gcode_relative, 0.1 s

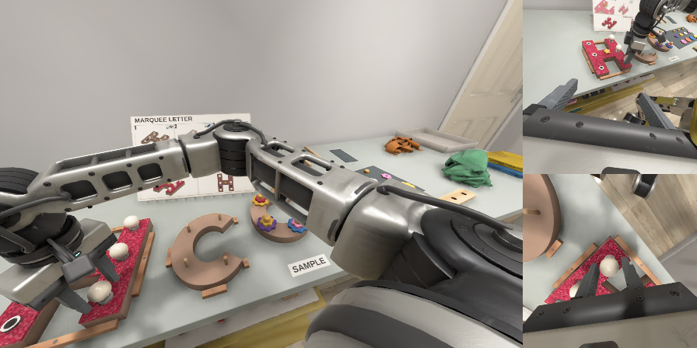R 420 38 65, 0 -1 -100, -53 85 0, 40. L 348 326 221, 41 -72 -56, -87 -50 0, 110. Base. Head -44 32. Camera 105 -62 404, 61 -59 -52, -70 -72 0

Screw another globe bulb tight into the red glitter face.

T1 G91 G1 X0.0 Y0.0 Z0.0 A-0.2 B0.2 C11.7 S40.2
